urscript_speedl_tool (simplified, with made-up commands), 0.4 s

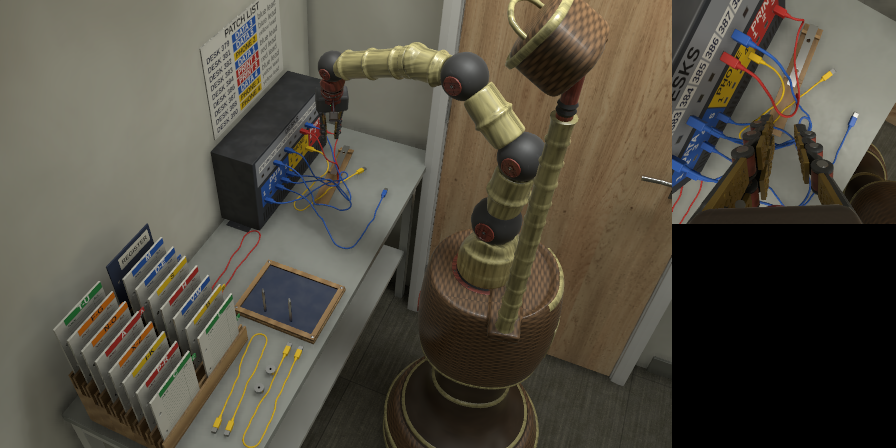R -18 1251 1645, -3 97 22, 99 1 11, 24. Camera 2308, 0 71 71, 100 0 0

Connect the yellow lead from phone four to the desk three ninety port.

speedl(in_tool([0.130, 0.148, 0.067, -0.33, -0.03, 1.50]), a=5)
rq_move(209)
